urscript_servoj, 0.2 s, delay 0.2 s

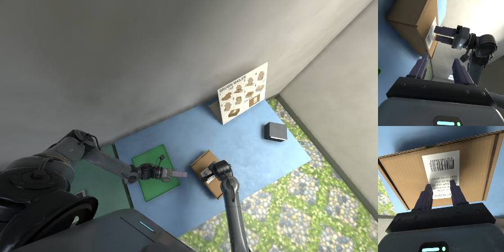R joints -4 6 -30 86 -20 -79 69, 332 -76 901, 0 0 -100, 33 94 0, 44. L joints 18 43 -109 83 42 26 -53, 226 72 959, 42 -88 -21, 9 -19 98, 60. Torso joints 703. Base. Camera 209 28 1810, 32 18 -93, 49 -87 0
servoj([-0.0653, 0.1124, -0.5237, 1.5023, -0.3438, -1.3776, 1.2058]) # right
rq_move(136) # right
servoj([0.3096, 0.7419, -1.9082, 1.4521, 0.7408, 0.4560, -0.9306]) # left
rq_move(91) # left
set_torso([0.703])
set_base([0.000, 0.000, 0.0000])

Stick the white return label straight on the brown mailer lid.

servoj([-0.0720, 0.1290, -0.5696, 1.4840, -0.3129, -1.3430, 1.2214]) # right
set_base([0.000, 0.000, 0.0003])
